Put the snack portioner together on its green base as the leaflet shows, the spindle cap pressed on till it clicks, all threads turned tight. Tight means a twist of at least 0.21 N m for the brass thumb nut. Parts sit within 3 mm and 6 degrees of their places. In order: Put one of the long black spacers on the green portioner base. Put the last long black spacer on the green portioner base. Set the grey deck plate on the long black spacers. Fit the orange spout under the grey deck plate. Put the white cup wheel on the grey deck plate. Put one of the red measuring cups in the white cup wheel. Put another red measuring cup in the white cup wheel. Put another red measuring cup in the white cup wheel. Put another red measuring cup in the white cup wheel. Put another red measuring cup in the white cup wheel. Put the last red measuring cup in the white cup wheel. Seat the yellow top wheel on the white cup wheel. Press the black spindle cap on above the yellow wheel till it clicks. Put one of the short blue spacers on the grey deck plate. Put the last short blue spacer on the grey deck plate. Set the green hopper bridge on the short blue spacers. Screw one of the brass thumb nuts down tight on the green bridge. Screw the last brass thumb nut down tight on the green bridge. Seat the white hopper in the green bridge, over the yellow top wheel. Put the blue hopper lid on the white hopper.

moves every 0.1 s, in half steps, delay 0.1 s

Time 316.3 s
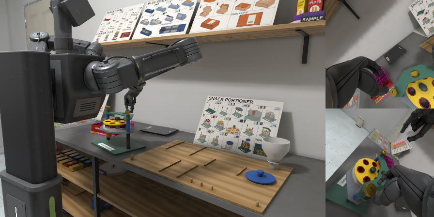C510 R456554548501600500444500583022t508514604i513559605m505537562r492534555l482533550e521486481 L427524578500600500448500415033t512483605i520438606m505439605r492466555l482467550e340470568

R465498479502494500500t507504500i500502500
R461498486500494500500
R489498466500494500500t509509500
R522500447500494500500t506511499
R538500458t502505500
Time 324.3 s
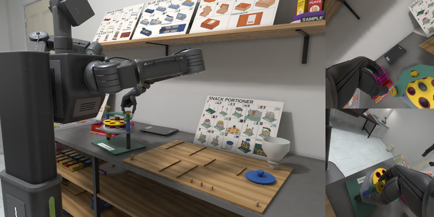C510 R457555542500600500405500533021t513518604i514567606m505537562r492534555l482533550e524497480 L427524578500600500448500415033t512483605i520438606m505439605r492466555l482467550e340470568

R509500530502496500500i499491500e491502522
R465500527500494500500i500490499e476492551
R441500514i500492499
R456498494500494498500i500499499
R481498475502494500500i500503500
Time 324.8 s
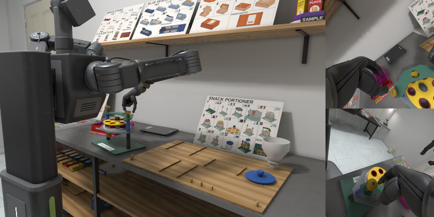C510 R454555548500600500404500529018t512517604i512558605m505537562r492534555l482533550e521496487 L428524578500600500448500415033t512483605i520438606m505439605r492466555l482467550e340470568

R495498464502494500500
R488498462500494500500t505504500
R477498465500494500500t507506500
R493498466t508508500
R535500469500496500500t507511499e520508455
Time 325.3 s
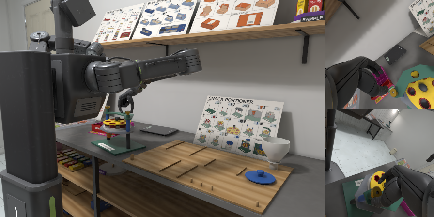C510 R452555542500600501403500524027t511510605i513561605m505537562r492534555l482533550e523496484 L428524578500600500448500415033t512483605i520438606m505439605r492466555l482467550e340470568

R557500482500494500500t503510499
R542500504t499501500
R515500515500494500500t497498500
R499500516t497497500
R498500512t498498500i499496500
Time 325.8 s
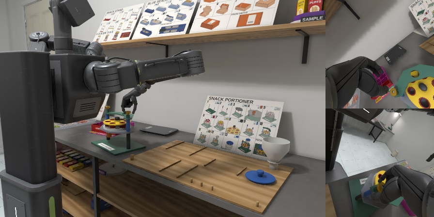C510 R458555540500600501402500520020t514519604i514565605m505537562r492534555l482533550e524498480 L427524577500600500448500415033t512483605i520438606m505439605r492466555l482467550e340470568

Ri499495500
Ri499494500
Ri499493499
R502500502i499492499
R504500512500500500500i499491498
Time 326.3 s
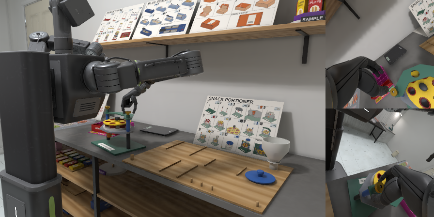C510 R457555541500600501402500520021t513517604i513566606m505537562r492534555l482533550e524498481 L427524578500600500448500415033t512483605i520438606m505439605r492466555l482467550e340470568

R509500522500498500500
R519500529500496500500i499490498
R521500529500496500500i499488498
R485500527500496500500
R445500516500494500500i501487499e474492551
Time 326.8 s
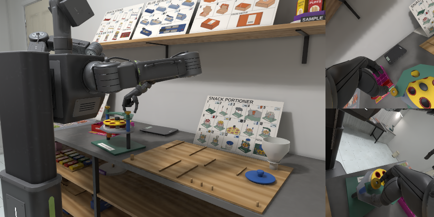C510 R459555546500600500402500518020t513517604i511563605m505537562r492534555l482533550e523499485 L427524578500600500448500415033t512483605i520438606m505439605r492466555l482467550e340470569

R444498496502494500500e481490535
R471498479502494500500i500502501e496490504
R495498468502494500500i500507501e509498482
R498498462500494500500t503503500i500507501
R488498460500494500500t507504500
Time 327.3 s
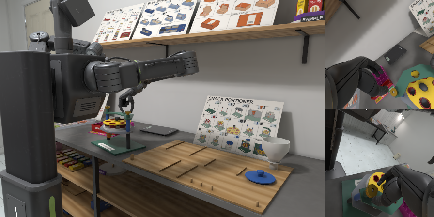C510 R453555545500600501401500513021t506514604i513559605m505537562r492534555l482533550e522497487 L427524578500600500448500415033t512483605i520438606m505439605r492466555l482467550e340470568

R482500463498494500500t509505501
R499498484t511509501
R522498509500496500500t509513500
R529500521500496500500t504511499
hold
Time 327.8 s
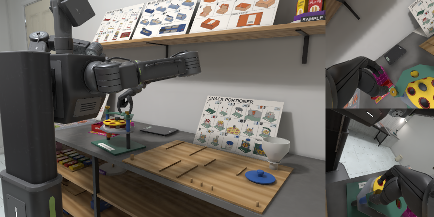C510 R454555542500600501400500509019t518518605i513561605m505537562r492534555l482533550e522499485 L427524577500600500448500415033t512483605i520438606m505439605r492466555l482467550e340470568

R508500506
Rt498502499
Rt497500499
Rt496499500
Rt495499500
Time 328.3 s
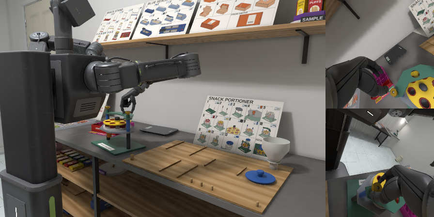C510 R455555543500600501400500508016t517520604i513561605m505537562r492534555l482533550e522499485 L427524578500600500448500415033t512483605i520438606m505439605r492466555l482467550e340470568

Ri500497500
R498502500t498499500i500495500
Ri500495500
R498502500t500507499i501492498
Rt502524493i503477492m500500498r500500498l500501498
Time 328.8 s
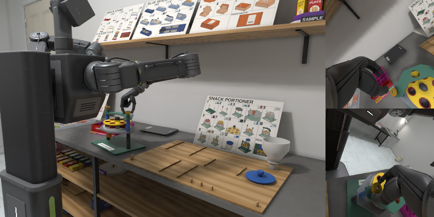C510 R455555544500600501400500508016t513519604i513558605m505537562r492534555l482533550e522499486 L427524578500600500448500415033t512483605i520438606m505439605r492466555l482467550e340470568

Rt504537483i506466482m500500497l500500498
R500500498t505540480i507463479r500500498l501500498
Rt506540479i508462478m500500497r500500498l501500498
R500500498500504500500r500500498
R498500498500516500500m500500497r500500498l500500498
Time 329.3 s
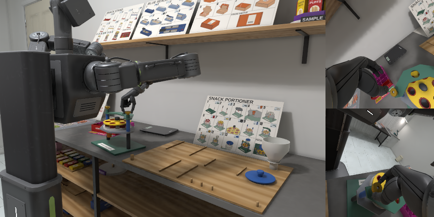C510 R455555544500600501400500509012t512522604i513557605m505537558r492534552l483533547e522499486 L427524578500600500448500415033t512483605i520438606m505439605r492466555l482467550e340470568

R498500498500528500500r500500498l500500498e503482486
R498500498500538500500
R498500498500542500500m500500498r500500498l500501498
R498500498500544500500
R498500500500544500500
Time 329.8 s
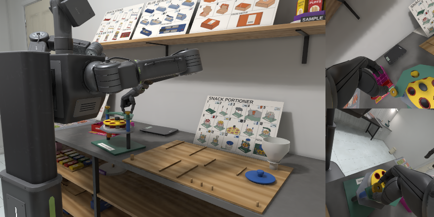C510 R455555543500600500407500536012t509522604i513557605m505537555r492534549l482534544e523495482 L427524578500600500448500415033t512483605i520438606m505439605r492466555l482467550e340470568

R500500500500544500500t509539479m500501498r500501498l500501499
R500500500500546500500e494456488
R500500500502546500500
R500500500502542500500
R500500500500530500500t512539479r500501499
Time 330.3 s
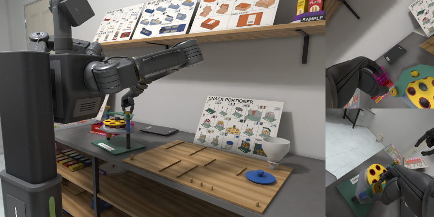C510 R455555543500600501421500562012t508522604i514557605m505538553r492535547l482535543e522487479 L427524578500600500448500415033t512483605i520438606m505439605r492466555l482467550e340470568

hold
hold
hold
hold
R498500500500508498500
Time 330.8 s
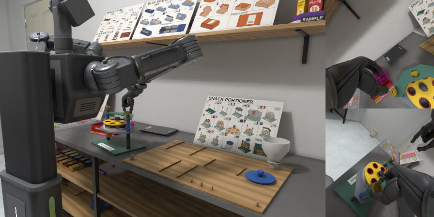C510 R455555543500600500426500567013t509522604i514557605m505538553r492536547l482535543e522485479 L427524578500600500448500415033t512483605i520438606m505439605r492466555l482467550e340470568

R498500500500518498500
R500500500500524500500t512540478
R500500500500526500500
R500500500500526500500
R500500500500528498500
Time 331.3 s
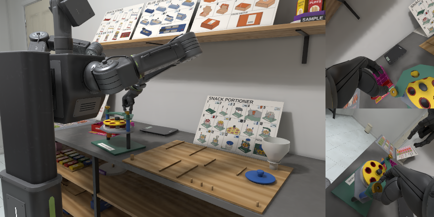C510 R455555543500600500436500577013t510522604i514557605m505538553r492536547l482535543e520482479 L427524578500600500448500415033t512483605i520438606m505439605r492466555l482467550e340470568

R500500500500528498500
R500500500502528500500t513540478i507462479
R500500500502528500500
R496500498500526500500
R494498496500518500500
